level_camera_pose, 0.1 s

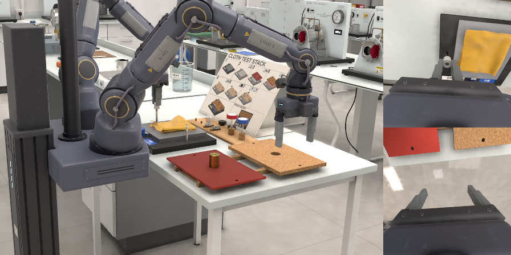R 294 432 1360, 0 100 0, 87 0 49, 100. L -125 481 1969, 0 100 0, 49 0 -87, 20. Base. Camera 593, 1 28 96, 100 -2 0
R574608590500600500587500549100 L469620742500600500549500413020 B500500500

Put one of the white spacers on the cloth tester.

L469621742500600500549500413012
